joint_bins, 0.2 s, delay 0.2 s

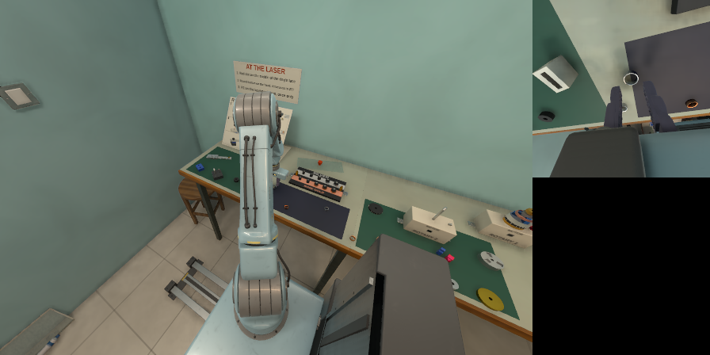R joints 58 37 -11 107 -1 43 4, 264 -452 39, -1 0 -100, -100 1 1, 28. Torso joints 504. Base. Camera -19 112 648, 36 -64 -68, -87 -49 0

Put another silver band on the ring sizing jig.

128 128 128 128 128 128 128 100 128 128 128 128
